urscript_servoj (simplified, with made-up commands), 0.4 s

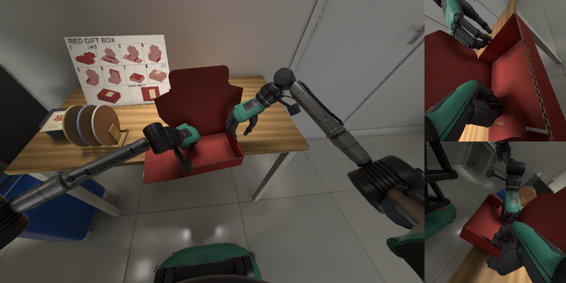R joints 52 39 -34 88 87 -90 -64, 512 -167 841, 1 1 -100, -9 100 1, 28, tips 15 25 124, 21 67 125, 4 69 125, -12 69 121, -27 71 109. L joints 56 37 -68 110 29 -59 11, 519 32 779, 31 18 -93, -59 81 -4, 0, tips 16 -39 124, 22 -50 124, 5 -51 125, -12 -52 120, -27 -52 108. Torso joints 203. Base. Camera 155 -10 1245, 63 -9 -77, -12 -99 2
right: servoj([0.9150, 0.6807, -0.5987, 1.5438, 1.5264, -1.5760, -1.1149])
right: rq_move(181)
right: set_thumb([0.015, 0.025, 0.124])
right: set_index([0.021, 0.067, 0.125])
right: set_middle([0.004, 0.069, 0.125])
right: set_ring([-0.012, 0.069, 0.121])
right: set_little([-0.027, 0.071, 0.109])
left: servoj([0.9824, 0.6495, -1.1891, 1.9187, 0.5021, -1.0344, 0.1841])
left: rq_move(255)
left: set_thumb([0.016, -0.039, 0.124])
left: set_index([0.022, -0.050, 0.124])
left: set_middle([0.005, -0.051, 0.125])
left: set_ring([-0.012, -0.052, 0.120])
left: set_little([-0.027, -0.052, 0.108])
set_torso([0.203])
set_base([0.000, 0.000, 0.0000])

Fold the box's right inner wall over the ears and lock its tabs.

right: servoj([0.9122, 0.6796, -0.6062, 1.5374, 1.5133, -1.5712, -1.1197])
right: rq_move(179)
right: set_index([0.021, 0.069, 0.126])
right: set_ring([-0.012, 0.070, 0.121])
left: servoj([0.9843, 0.6637, -1.1907, 1.9182, 0.5337, -1.0215, 0.1618])
left: set_index([0.022, -0.051, 0.124])
left: set_middle([0.004, -0.052, 0.125])
left: set_ring([-0.012, -0.053, 0.120])
left: set_little([-0.027, -0.053, 0.108])
set_torso([0.202])
